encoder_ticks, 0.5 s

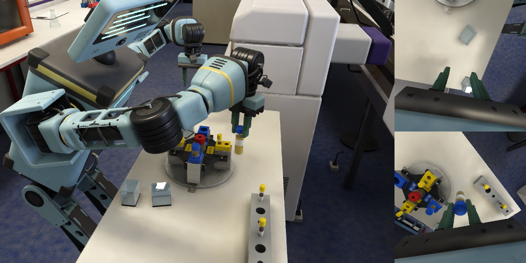R joints 133 17 -85 75 102 -103 2, 554 -78 233, 0 -1 -100, 85 -53 0, 27. L joints 154 77 -102 135 113 -101 -31, 330 327 195, 0 -1 -100, -100 0 0, 48. Torso joints 397. Base. Camera 575 -911 727, -15 84 -52, 98 18 1
3561,2242,1078,2904,3208,877,2075,27,3796,2927,889,3581,3329,902,1691,48,397,0,0,2048

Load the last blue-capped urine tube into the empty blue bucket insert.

3584,2123,1114,2948,3250,877,2249,21,3796,2927,889,3582,3329,902,1691,48,398,0,0,2048
